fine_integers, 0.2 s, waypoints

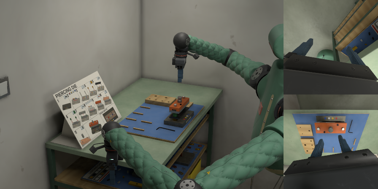R 481 -456 257, 0 0 -100, 20 98 0, 48. L 814 91 -3, 0 0 -100, 0 -100 0, 110. Base. Camera 682 1642 960, 0 -94 -35, -100 0 0
48080,-45645,25690,3169,31252,24,4846,81418,9119,-295,-31393,0,28,11000,0,0,0

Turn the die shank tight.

done
